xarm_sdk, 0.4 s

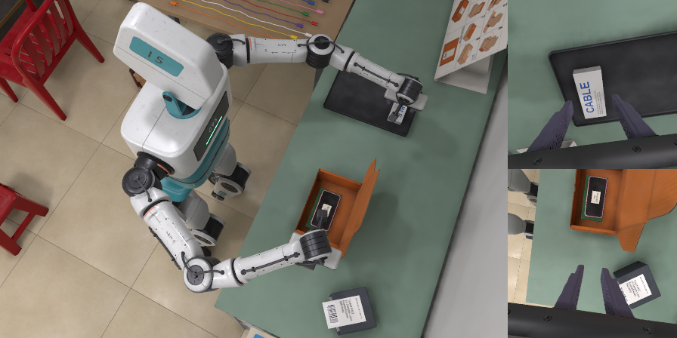R 549 -208 1088, 0 11 -99, 100 3 0, 32. L 626 469 911, 0 37 -93, -100 0 -1, 73. Base. Camera 568 -503 2422, -19 33 -93, 91 42 -4
right.set_servo_cartesian([548.7, -208.1, 1087.8, -180.0, -6.1, 91.7])
right.set_gripper_position(215)
left.set_servo_cartesian([625.7, 469.3, 911.0, -179.7, 21.9, -89.8])
left.set_gripper_position(486)
base.move(0.0, 0.0, 0.0)

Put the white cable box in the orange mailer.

right.set_servo_cartesian([548.9, -208.1, 1087.7, -180.0, -6.1, 91.7])
left.set_servo_cartesian([626.4, 469.1, 880.2, -179.7, 21.9, -89.8])
base.move(0.0, 0.1, 0.0)
